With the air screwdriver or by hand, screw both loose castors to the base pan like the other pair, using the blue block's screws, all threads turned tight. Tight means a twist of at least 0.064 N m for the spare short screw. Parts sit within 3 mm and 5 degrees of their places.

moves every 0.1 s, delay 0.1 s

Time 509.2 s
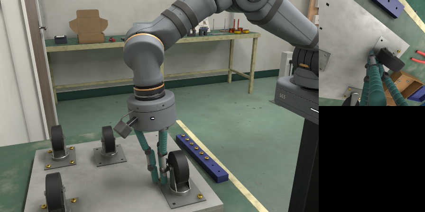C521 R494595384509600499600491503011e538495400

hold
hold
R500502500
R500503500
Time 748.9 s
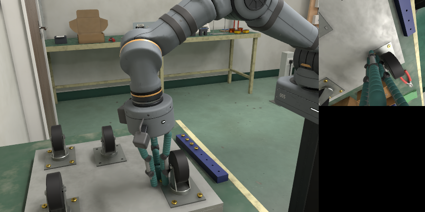C521 R493596384509599506584489552014e537499397

R499500503500544500500e501506506
R499500503500546500500
R500500503501546500500
R500500503501542500500
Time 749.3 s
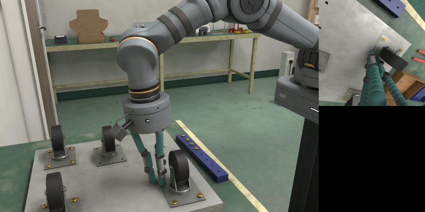C521 R493596385511599499599489493014e537501400

R500500502501527500500
R500500501501507500510
R499500499500485500505
R498500498500467500500
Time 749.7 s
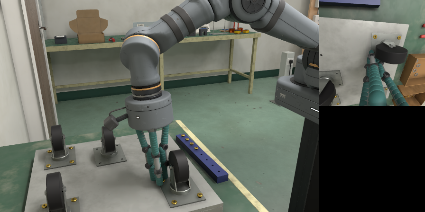C521 R493596386510599495589489456016e539500401

R499500497500456500500
R501500496500451500500
R502500496500450500500
R502500496500453500500
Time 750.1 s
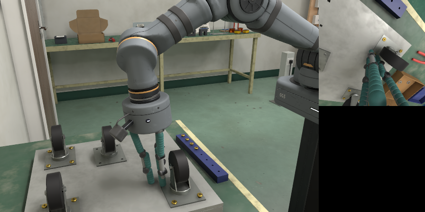C521 R493596385511599501598489515020e537500399

R501500498500471500500
R501500499500491500480
hold
R499500500500502500500
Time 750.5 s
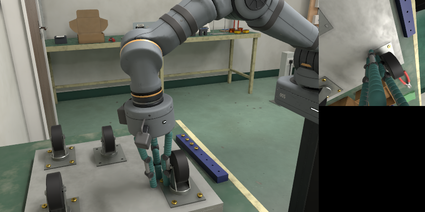C521 R493596384509599506582489556019e538499396

hold
R500500500500502500500
hold
R499500500500505500500
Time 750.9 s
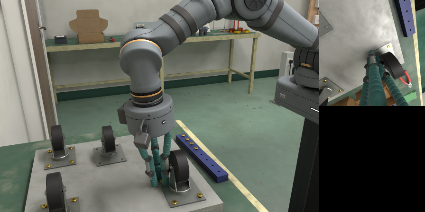C521 R493596384509599506583489555015e537499396

R499500501500521500500
R498500502500537500500
R499500503500544500500e502505507
R499500503500546500500
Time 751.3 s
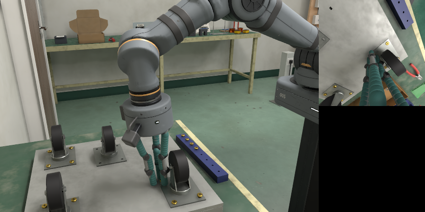C521 R493596384511599504593489535014e537500398

R500500503501546500500
R500500503501542500500
R500500502501526500500
R500500501501510500510
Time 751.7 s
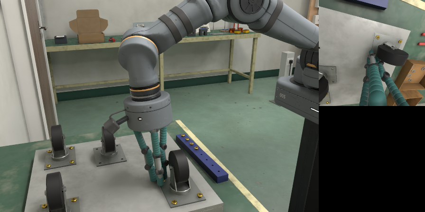C521 R493596386511599495592488462015e538500401

R500500500500502500505
hold
hold
hold
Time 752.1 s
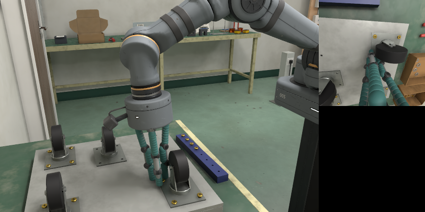C521 R493596386510599494588489454020e539500401

hold
R500500499500479500500
R499500497500459500500
R499500496500452500500
R500500496500455500500
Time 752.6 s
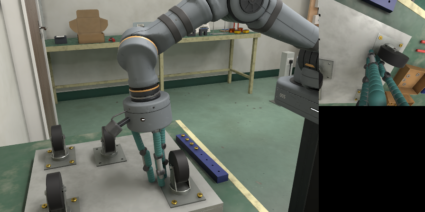C521 R493596385511599498598489483020e538500400

R501500498500472500500
R500500499500491500480
R500500500500500500500
R500501500500502500500
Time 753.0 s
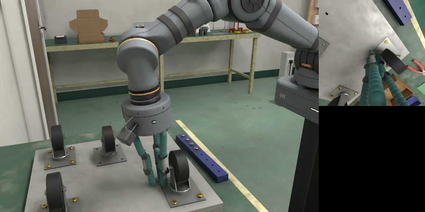C521 R493596384511599503596489526016e537500398

R500500500500502500500
R500500500500502500500
hold
R500500500500505500500
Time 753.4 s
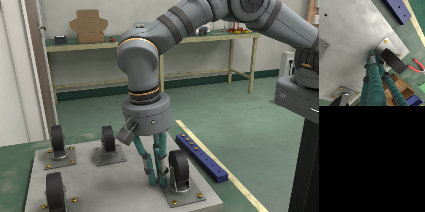C521 R493596384511599503597489523014e537500398

R500500502500521500500
R500500503500537500500
R500500503500545500500e505502507
R501500503501543500500
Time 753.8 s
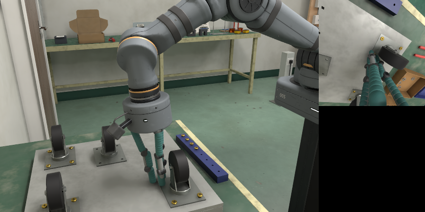C521 R493596385511599498598489486014e537500400

R500500502501527500500
R500500501501506500510
R499500499500485500505
R498500498500467500500
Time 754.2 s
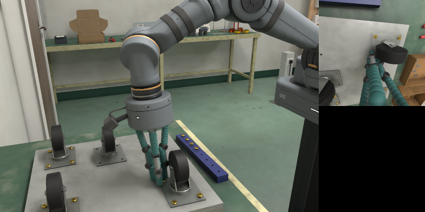C521 R493596386510599495591489459016e539500401

R499500497500456500500
R500500496500451500500
R502500496500450500500
R502500496500453500500
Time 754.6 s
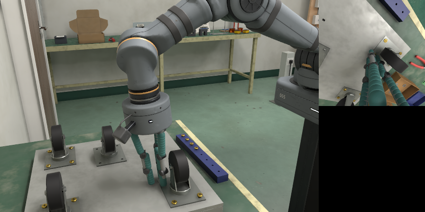C521 R493596384511599503596489525020e537500399

R501500497500471500500
R500500499500491500480
hold
R500501501500502500500
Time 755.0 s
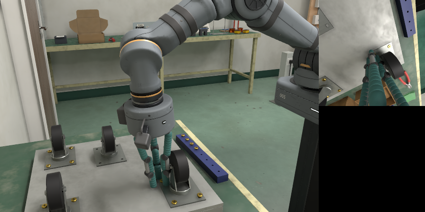C521 R493596384509599506582489556017e537499396

R500500500500502500500
R500500500500502500500
R500500500500502500500
R500500500500505500500
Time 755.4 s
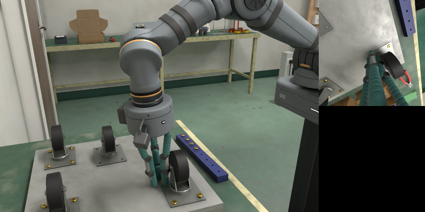C521 R493596384509599506583489554015e537499397

R499500501500520500500e500505502
R499500503500536500500
R499500503500544500500
R500500503500545500500
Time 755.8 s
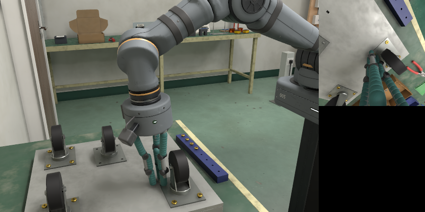C521 R493596384511599502597489520014e537500398

R500500503500544500500
R501500503501542500500
R501500502501526500500
R500500501501509500510
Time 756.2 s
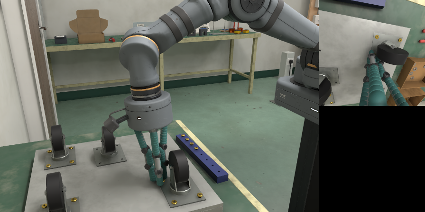C521 R493596386510599495591489459014e538500401

R500500500500501499505
hold
R500500500500500500500
hold
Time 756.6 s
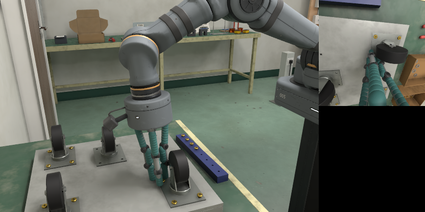C521 R493596386510599495589488457019e538500402

hold
hold
R499500499500483501500
R499500498501467501500
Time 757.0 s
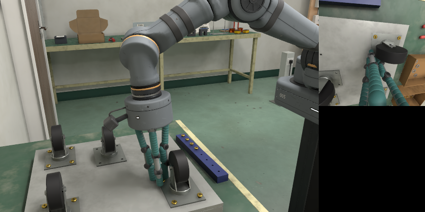C521 R493596386510599495591489459019e539500401

R499500497501461500500
R500500497500464500500
R500500499499478500500
R501500499499493500481
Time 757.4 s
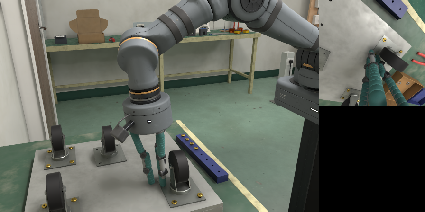C521 R493596385510599501599489512019e537500399

R500501500500500500500
R500501500500502500500
R500500500500502500500
R500500500500502500500
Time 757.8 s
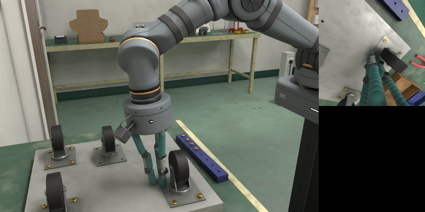C521 R493596385511599501599489513015e537500399

R499500500500502500500
R499500500500502500500
R499500500500503500500
R499500500500504500500
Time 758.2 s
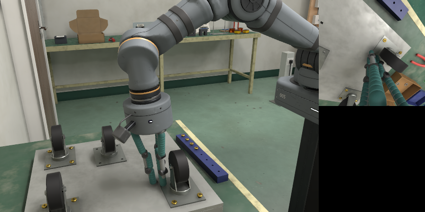C521 R493596385511599501599489511014e537500399

R499500500500506501500
R499500500500507501500
R499500500500507500500e501504500
R499500500500506500500
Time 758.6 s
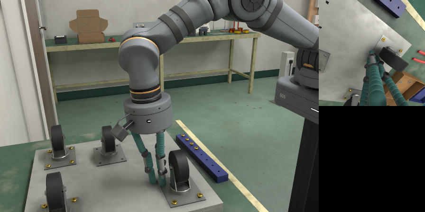C521 R493596385511599500599489502014e537500399

R500500500500505500500
R500500500500504501500
R499500500500504500500
R499500500500504500500
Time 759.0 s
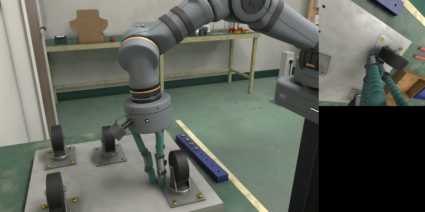C521 R493596385510599499599490496014e538500399

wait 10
R499500500
hold
hold
hold
hold
hold
hold
hold
hold
hold
R498500500500496500510
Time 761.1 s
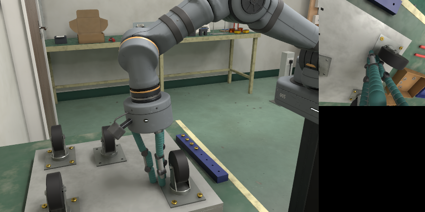C521 R493596385511599499599489492014e538500399

R498500499500493500505
R498499499500492501500
R500500499500492500500
R501500499500495500500
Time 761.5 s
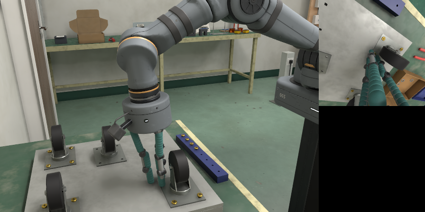C521 R492596385510599500599490500020e538500399

R500501500500499500480
hold
R500500500500501500500
R500500500500502500500
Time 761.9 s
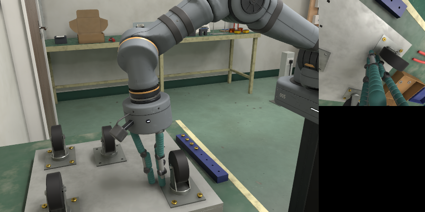C521 R493596385510599500599490504016e537500399

hold
R500500500500501500500
R500500500500502500500
hold
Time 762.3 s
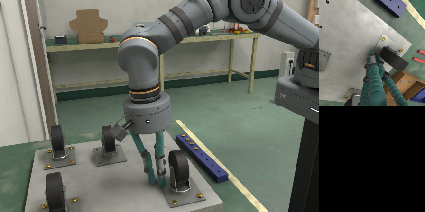C521 R493596385510599500599490503014e538500399

R500500500500502500500
R500500500500502500500
R500500500500502500500
R500500500500502500500
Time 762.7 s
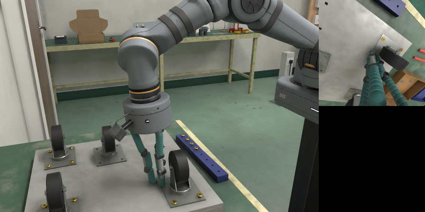C521 R493596385510599500599490501014e538500399

R500500500500502500500
R500500500500502500500
R500500500500502500500
R500500500500500500500
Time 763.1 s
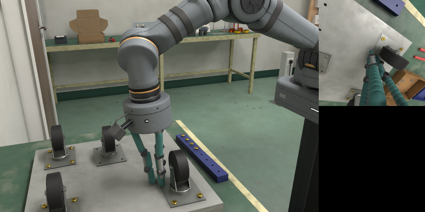C521 R493596385510599500599490498014e538500399

hold
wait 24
R500500500500501500500
R500500500500503500500
R500500500500504500500
